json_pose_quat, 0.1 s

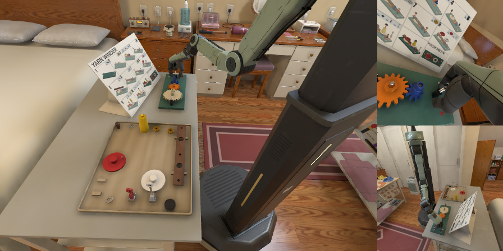R 678 106 46, 2 2 -100, 80 60 2, 17, tips 20 31 148, 20 80 150, 8 53 81, -13 49 74. Base. Camera -282 526 630, 62 -35 -70, -45 -89 5
{"arm": {"position": [0.678, 0.106, 0.046], "rotation": [0.003, 0.449, 0.893, 0.012], "gripper": 0.017, "thumb": [0.020, 0.031, 0.148], "index": [0.020, 0.080, 0.150], "middle": [0.008, 0.053, 0.081], "ring": [-0.013, 0.049, 0.074]}, "base": [0.000, 0.000, 0.000]}

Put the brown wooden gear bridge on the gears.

{"arm": {"position": [0.678, 0.106, 0.050], "gripper": 0.015, "thumb": [0.019, 0.032, 0.148], "middle": [0.008, 0.054, 0.086], "ring": [-0.013, 0.048, 0.078]}}
